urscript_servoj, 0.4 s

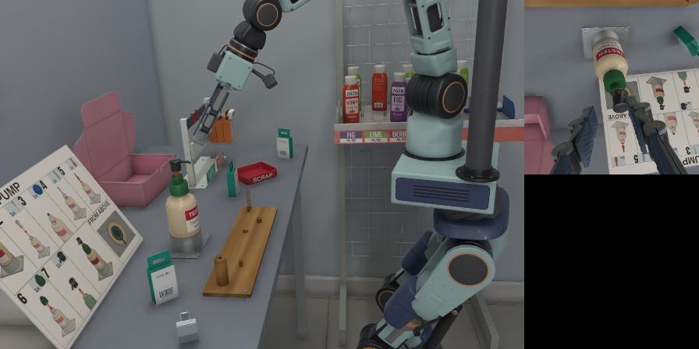R joints -54 9 -13 107 -6 32 14, 470 359 271, 45 28 -85, -52 86 0, 39. Torso joints 349. Base. Camera -109 1242 574, 42 -83 -37, -90 -42 -7
servoj([-0.9431, 0.1637, -0.2353, 1.8722, -0.1022, 0.5569, 0.2530])
rq_move(184)
set_torso([0.349])
set_base([0.000, 0.000, 0.0000])

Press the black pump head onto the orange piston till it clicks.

servoj([-0.9560, 0.0954, -0.2319, 1.8716, -0.1275, 0.6292, 0.2730])
